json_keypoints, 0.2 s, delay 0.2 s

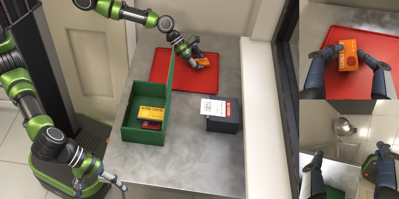R 527 -386 66, 33 -11 -94, -84 -48 -24, 126, tips 0 -75 146, 12 74 147, -12 74 147. L 573 347 30, 56 43 -71, 49 -86 -13, 37, tips 0 27 144, 12 -21 145, -12 -32 147. Base. Camera 860 -677 985, -31 57 -76, 89 46 -1
{"right": {"points": [487.9, -372.9, 178.2, 588.8, -350.6, 83.1, 465.5, -420.6, 48.0], "thumb": [0.0, -74.9, 145.6], "index": [11.5, 73.7, 146.7], "middle": [-11.5, 73.7, 146.7]}, "left": {"points": [505.5, 295.9, 114.8, 586.9, 322.7, 26.1, 559.1, 371.5, 33.4], "thumb": [0.0, 27.3, 144.4], "index": [11.5, -21.2, 144.7], "middle": [-11.5, -31.7, 146.6]}, "base": [0.0, 0.0, 0.000]}

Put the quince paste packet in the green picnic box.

{"right": {"points": [478.3, -353.0, 209.9, 579.0, -327.8, 115.2, 466.8, -416.6, 85.2], "index": [11.5, 73.6, 146.8], "middle": [-11.5, 73.6, 146.8]}, "left": {"points": [473.8, 251.9, 153.5, 551.9, 283.7, 65.7, 532.6, 319.4, 71.0], "thumb": [0.0, 18.7, 143.1], "index": [11.5, -20.1, 144.4], "middle": [-11.5, -18.4, 143.6]}}
